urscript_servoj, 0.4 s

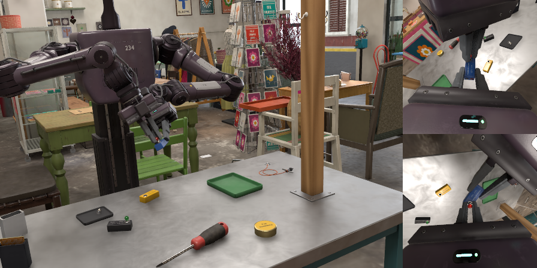R joints 81 40 -75 106 -74 -9 153, 519 -50 1037, 27 36 -89, -4 93 37, 10. L joints 46 39 -75 126 -9 -67 -137, 491 -20 1019, 78 -32 -53, -58 -68 -45, 24. Torso joints 773. Camera 1601 -486 1337, -85 47 -25, 49 87 -7
servoj([1.4062, 0.6954, -1.3010, 1.8452, -1.2954, -0.1625, 2.6689]) # right
rq_move(232) # right
servoj([0.8094, 0.6831, -1.3092, 2.1943, -0.1576, -1.1665, -2.3934]) # left
rq_move(199) # left
set_torso([0.773])

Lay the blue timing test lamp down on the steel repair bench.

servoj([1.4042, 0.6978, -1.2926, 1.8475, -1.2986, -0.1594, 2.7097]) # right
rq_move(213) # right
servoj([0.8029, 0.6821, -1.2938, 2.1985, -0.1770, -1.1692, -2.3855]) # left
rq_move(255) # left
set_torso([0.770])
